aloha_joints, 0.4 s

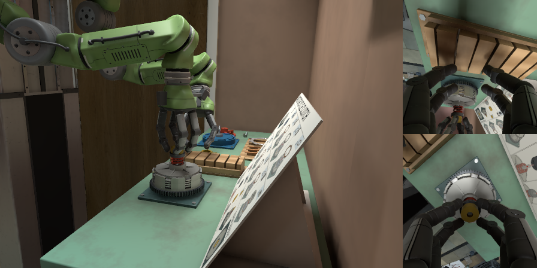R joints -25 -26 69 58 136 125 -172, 422 -40 118, 1 0 -100, 90 -44 1, 20, tips 19 -18 147, 18 18 147, -18 19 147, -18 -18 147. L joints 8 -34 47 85 63 -113 -130, 400 132 82, 14 -42 -90, 95 32 0, 41, tips 19 28 147, 18 -29 146, -18 -28 146, -18 28 146. Torso joints 794. Base. Camera 727 -634 306, -37 90 -23, 92 39 2
[0.138, -0.588, 0.812, 1.477, 1.091, -1.964, -2.272, 0.32, 0.019, 0.028, 0.147, 0.018, -0.029, 0.146, -0.018, -0.028, 0.146, -0.018, 0.028, 0.146, -0.435, -0.455, 1.196, 1.015, 2.377, 2.174, -3.007, 0.16, 0.019, -0.018, 0.147, 0.018, 0.018, 0.147, -0.018, 0.019, 0.147, -0.018, -0.018, 0.147, 0.794, 0.000, 0.000, 0.000]

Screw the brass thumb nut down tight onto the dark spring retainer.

[0.138, -0.587, 0.812, 1.475, 1.091, -1.964, -2.272, 0.32, 0.019, 0.029, 0.147, 0.018, -0.028, 0.146, -0.018, -0.029, 0.147, -0.018, 0.028, 0.147, -0.429, -0.480, 1.259, 0.951, 2.408, 2.132, -3.030, 0.16, 0.019, -0.019, 0.147, 0.018, 0.019, 0.147, -0.018, 0.019, 0.147, -0.018, -0.019, 0.147, 0.794, 0.000, 0.000, 0.000]
